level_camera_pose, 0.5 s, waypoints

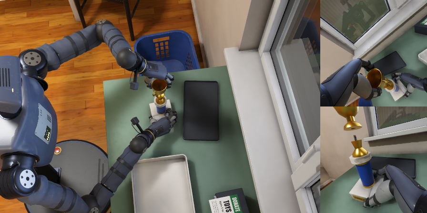R -67 1583 729, -4 63 78, 96 -19 20, 81, tips 15 0 126, 23 88 129, 4 105 126, -13 103 122, -28 99 105. L -65 1345 747, 0 100 0, -100 0 -10, 50, tips 16 -15 124, 24 -81 125, 6 -80 125, -10 -42 56, -22 -42 51. Base. Camera 1607, -4 90 44, 100 4 0
R483896432496563578596481520081t500500500i500500500m500500500r500500500l500500500 L484836437500600500400500490050t500500500i500500500m500500500r500500500l500500500 B500500500

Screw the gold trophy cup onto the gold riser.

R483896432495563577596482521067t500536499i494495500m503479500r504484503l501500500 L484841437500600500400500490036t502468492i498516498m500517496
